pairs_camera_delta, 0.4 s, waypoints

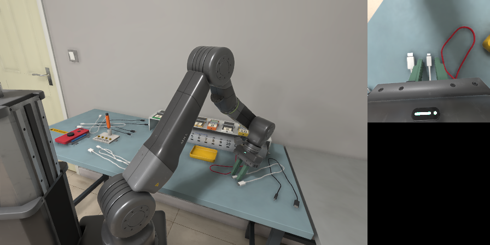R 226 222 750, -40 89 21, -42 -38 82, 26. Base. Camera 505, 5 -92 -40

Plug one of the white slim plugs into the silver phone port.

position x=+0 y=-4 z=-2 rotation rx=+0.1 ry=+0.1 rz=+0.0 grip=-26 | base forward=+0 left=+0 turn_left=+0.0
